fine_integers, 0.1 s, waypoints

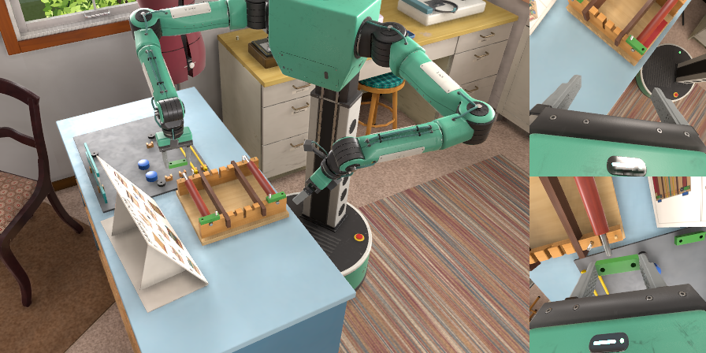R 588 -241 139, 0 0 -100, 80 -60 0, 63. L 562 245 237, -2 -53 -85, -100 4 1, 110. Base. Camera 1602 760 1267, -64 -41 -65, -54 84 0
58777,-24084,13946,28061,14099,-31,6272,56215,24487,23654,18674,-19352,5260,11000,0,0,0

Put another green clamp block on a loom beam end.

58809,-20611,13620,27550,15081,-19,5280,56193,24466,23661,18678,-19359,5257,11000,20,-6,3
